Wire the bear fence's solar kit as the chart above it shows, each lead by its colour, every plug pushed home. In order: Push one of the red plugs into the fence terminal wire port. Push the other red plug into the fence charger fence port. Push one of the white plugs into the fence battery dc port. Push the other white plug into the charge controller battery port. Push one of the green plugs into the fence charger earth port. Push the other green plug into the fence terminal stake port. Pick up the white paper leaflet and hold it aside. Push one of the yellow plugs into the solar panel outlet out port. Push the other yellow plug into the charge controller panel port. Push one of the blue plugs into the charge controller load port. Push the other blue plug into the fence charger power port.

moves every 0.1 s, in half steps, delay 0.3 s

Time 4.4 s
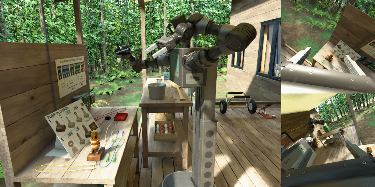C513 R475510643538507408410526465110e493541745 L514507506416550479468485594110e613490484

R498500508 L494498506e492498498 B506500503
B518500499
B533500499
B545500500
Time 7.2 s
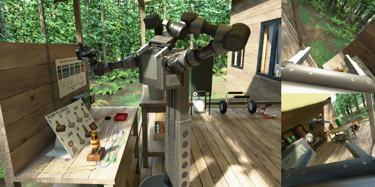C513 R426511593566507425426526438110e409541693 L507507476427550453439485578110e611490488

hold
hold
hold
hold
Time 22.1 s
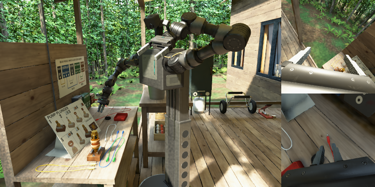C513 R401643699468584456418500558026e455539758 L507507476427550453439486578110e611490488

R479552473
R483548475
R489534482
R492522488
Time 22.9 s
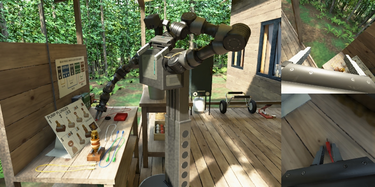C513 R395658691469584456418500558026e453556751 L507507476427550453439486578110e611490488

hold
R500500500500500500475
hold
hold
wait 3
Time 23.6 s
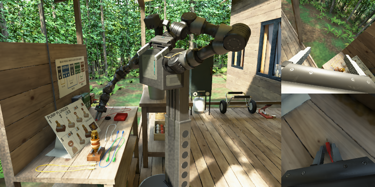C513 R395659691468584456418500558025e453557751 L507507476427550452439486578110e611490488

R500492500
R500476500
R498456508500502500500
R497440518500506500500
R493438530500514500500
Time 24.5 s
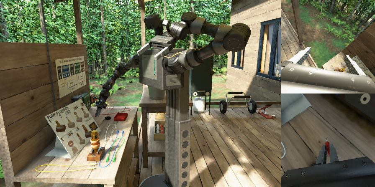C513 R395650693467584457420500560012e453547755 L507507476427550452439486578110e611490488

R486476561500538500500
R486476561500538502500
R486478561500538500500
R485478565500538500500
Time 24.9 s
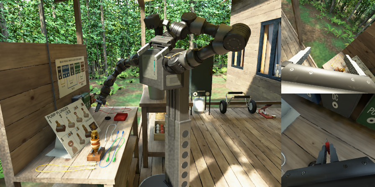C513 R392641704457584466438500579012e455538758 L507507476427550452439486578110e611490488

R483476569502538500500
R481478571502538500500
R477482563500538500500
R476488553500538500500
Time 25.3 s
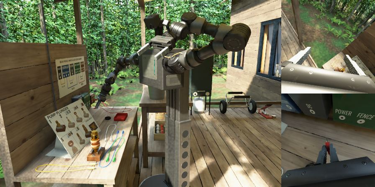C513 R389637717450584478461500592012e455531759 L507507476427550452439486578110e611490488

R476494539500536500500
R479500527500532500500
R479504517500526500500
R482504509500520500500
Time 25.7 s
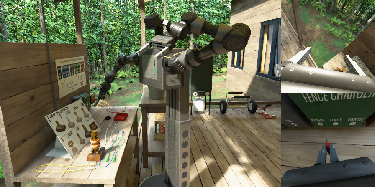C513 R385633729446584492486500599012e455527760 L507507476427550452439486578110e611490488

R486506503502514500500
R492504502502508500500
R496502500
hold
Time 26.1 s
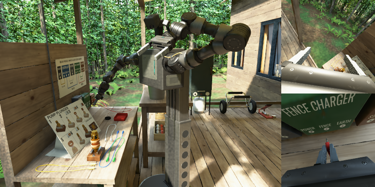C513 R381633733445584501503500600012e455530759 L507507476427550453439486578110e611490488

hold
hold
R488504502498500500500
R474508505
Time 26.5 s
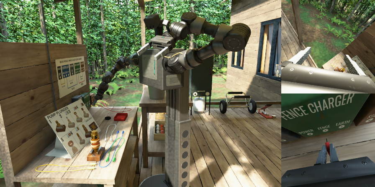C513 R379634734446584505508499600012e454532759 L507507476427550452439486578110e611490488

R466508505
R466504505
R472500503
R480500501
R482498501
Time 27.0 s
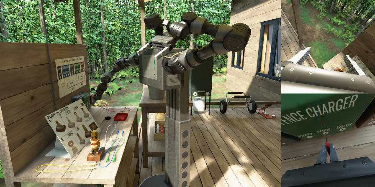C513 R376635734446584504508500600012e454536758 L507507476427550453439486578110e611490488

R480500501
R470500503
R468502503
R468502503
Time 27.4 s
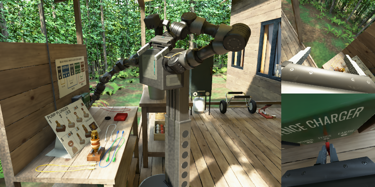C513 R371635735446584504508500600012e453539757 L507507476427550453439485578110e611490488

R466502505
R468502505
R470502505500502504500
R480502501
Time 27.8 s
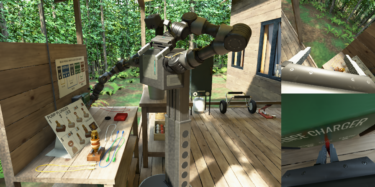C513 R368635735447585504508500600012e452542755 L508507476427550453439485578110e611490488

R492502502
R500502500
R504500500
hold
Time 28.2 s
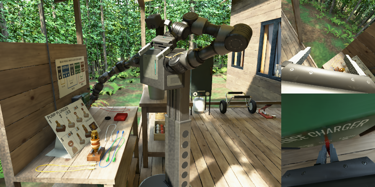C513 R368635735448585504508500600012e451542755 L508507476427549453439485578110e611490488

R502500498
hold
R504500500 L498500500
L498500500
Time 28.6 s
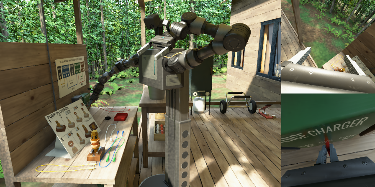C513 R368635735446584505509500600012e452541756 L507507476428550452439486578110e611490488

R504500500
R504500500500500500514
R504500498 L504500500
hold
hold
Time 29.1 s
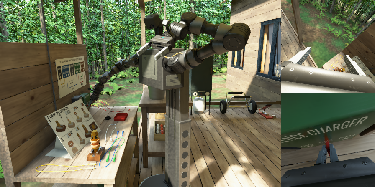C513 R368635735446584504509501600012e452540756 L506507476428550452439486578110e611489488

R506494500
R516482499
R532468489500498500500
R547458474500494500500
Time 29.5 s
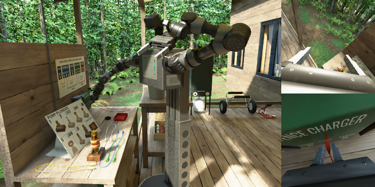C513 R369635735446584504509501600026e452540756 L507507476427550452439485578110e611490488

R554464450500484500500
R551478422498472502500 L502500498
R546496402498464502500
R542506394498460502500
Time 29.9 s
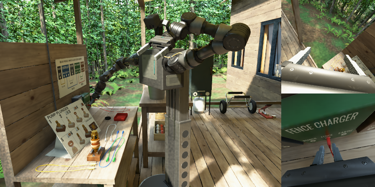C513 R374630733446584503507501600026e454532758 L507507476427550452439486578110e611490488

R540512390496460502500
R540514390496460502500
R541512388496460504500
R541510388498460504500
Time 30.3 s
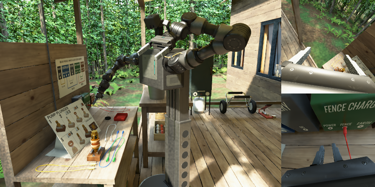C513 R384628715445583491485501599026e455529759 L507507476427550452439486578110e611490488

R543510388498460502500
R543512388496460502500
R543512388496460502500
R542512390496460502500
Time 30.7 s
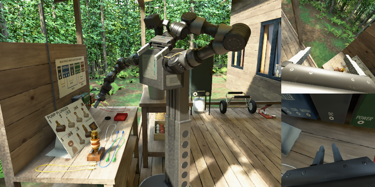C513 R391630696448582476462503593026e454537758 L507507476427550452439486578110e611490488

R542510390496460504500
R544512392498460504500
R544512390498460502500
R542510392498462502500
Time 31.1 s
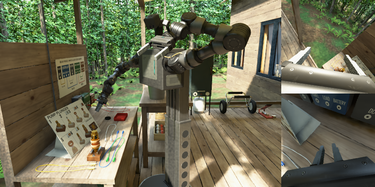C513 R400632674455581462439503579026e452549754 L507507476427550452439486578110e611490488

R544510392496462502500
R546512392496460502500
R544512392498460502500e469552433
R544510392498460504500
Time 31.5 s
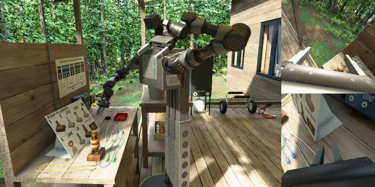C513 R410635650467579448418503557026e449563745 L507507476427550452439486578110e611490488

R544510392498462504500
R546512392498462502500
R544514396498464502500
R542514400498466502500
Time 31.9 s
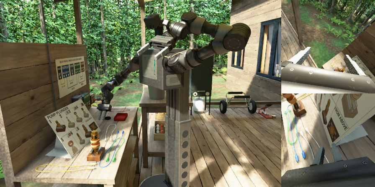C513 R418637628481577440406502533026e444574732 L507507476427550452439486578110e611490488

R535516415498470502500
R525518437498474502500
R514516463498480500500
R507514480498486500500
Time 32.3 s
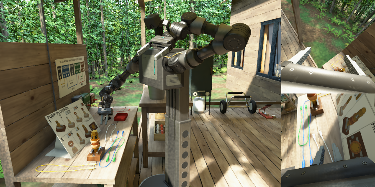C513 R426640610493576436401501511026e439583715 L507507476427550452439486578110e611490488

R502510492500492500500
hold
R500500498
hold
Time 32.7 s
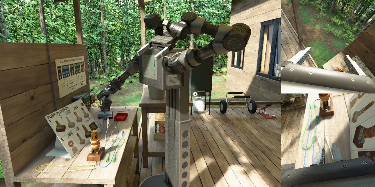C513 R431643598504575434400500494026e437586705 L507507476427550453439486578110e611490488

hold
R500508494
R503518484
R507528472500502500500
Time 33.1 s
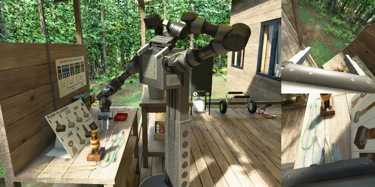C513 R431644598505576435400500492026e436586705 L507507476427550452439486578110e611490488

R507536464
R508542462500502500500
R506542462
R503536468
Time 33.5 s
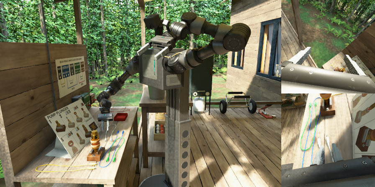C513 R432647595505575435400500492026e437588702 L507507476427550452439486578110e611490488

R501530474
R501522482
R500514488
R500506494
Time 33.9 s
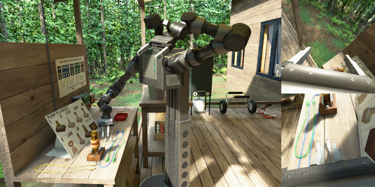C513 R433654588504575435400500493026e440592694 L507507476427550453439485578110e611490488

hold
hold
hold
R500500500500500500475
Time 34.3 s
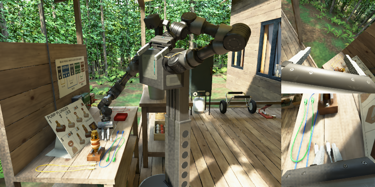C513 R433658585504575435400500493026e440594691 L507507476427550452439486578110e611490488

hold
hold
hold
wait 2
R500490500
